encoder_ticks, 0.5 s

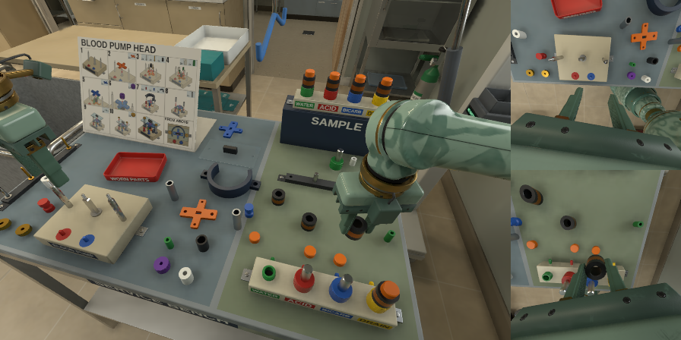R joints 91 42 -86 120 121 -112 107, 409 -154 981, 2 0 -100, 12 -99 0, 33. L joints 101 75 -79 117 145 -130 -110, 399 366 1082, 0 0 -100, -35 -94 0, 47. Torso joints 328. Base. Head 5 45. Camera 151 7 1366, 70 6 -71, 9 -100 0
3084,2527,1067,3415,3427,776,3269,33,3202,2899,1155,3375,3700,571,792,47,328,0,0,2048,2104,2560

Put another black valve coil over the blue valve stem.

3095,2511,1051,3592,3444,768,3325,21,3203,2899,1155,3375,3701,570,793,47,327,0,0,2048,2104,2560
